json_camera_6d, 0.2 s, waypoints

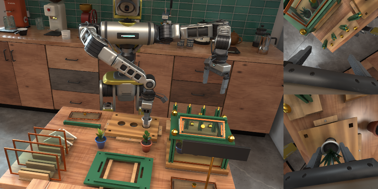R 26 126 1205, -4 89 46, -13 45 -88, 52. L 340 -41 1107, -5 89 46, -44 -43 79, 110. Base. Camera 735, 5 -89 -46
{"right": {"position": [0.026, 0.126, 1.205], "rotation": [0.990, 0.100, -0.100, -0.135, 0.446, -0.885], "gripper": 0.052}, "left": {"position": [0.340, -0.041, 1.107], "rotation": [-0.896, 0.167, -0.412, -0.442, -0.431, 0.787], "gripper": 0.110}, "base": [0.000, 0.000, 0.000]}

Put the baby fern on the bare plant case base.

{"right": {"position": [0.025, 0.137, 1.211], "rotation": [0.990, 0.100, -0.100, -0.134, 0.447, -0.885], "gripper": 0.050}, "left": {"position": [0.340, -0.041, 1.107], "rotation": [-0.896, 0.167, -0.412, -0.442, -0.431, 0.787], "gripper": 0.110}, "base": [0.000, 0.000, 0.000]}
